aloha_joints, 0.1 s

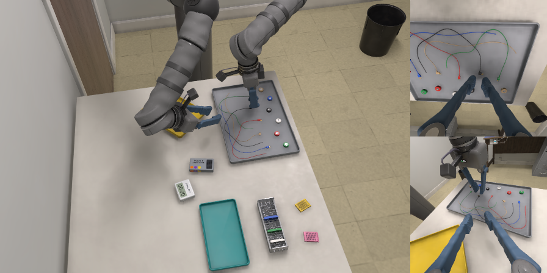R joints 91 -8 123 80 38 146 136, 519 -266 94, -7 82 -57, 100 9 0, 30. L joints 83 -3 -102 74 -131 101 -74, 516 -88 42, 9 13 -99, -84 54 0, 15. Camera 1207 -717 1061, -52 32 -80, 56 83 -3
[1.447, -0.056, -1.778, 1.296, -2.291, 1.756, -1.294, 0.12, 1.594, -0.147, 2.140, 1.398, 0.659, 2.546, 2.375, 0.24]

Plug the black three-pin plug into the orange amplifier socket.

[1.412, -0.068, -1.788, 1.263, -2.306, 1.732, -1.287, 0.12, 1.594, -0.148, 2.140, 1.399, 0.659, 2.546, 2.375, 0.24]
